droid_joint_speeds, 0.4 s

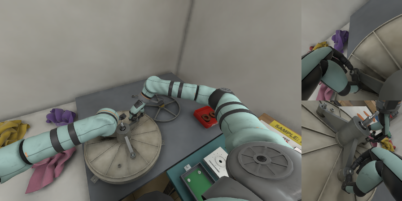R joints 57 59 -55 91 129 -76 -39, 477 -190 67, 0 0 -100, -5 100 0, 5, tips 14 27 91, 15 53 92, 5 37 62. L joints 75 20 -74 95 87 -133 163, 475 -6 67, 0 -1 -100, -86 -50 0, 6, tips 15 -26 91, 15 -52 91, 6 -37 62. Torso joints 277. Base. Head -30 38. Camera 116 -45 561, 62 -39 -68, -49 -87 4

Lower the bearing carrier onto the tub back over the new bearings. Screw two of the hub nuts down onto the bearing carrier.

[-0.02, 0.03, 0.00, 0.05, -0.05, 0.07, 0.07, 0.97, 0.001, 0.001, -0.005, 0.001, -0.010, -0.005, 0.000, 0.000, -0.003, -0.03, 0.02, 0.03, 0.04, -0.08, 0.04, -0.10, 0.94, 0.000, 0.008, -0.002, 0.003, 0.014, 0.000, 0.000, 0.000, 0.000, 0.000, 0.000, 0.000, 0.000, 0.00, 0.00]
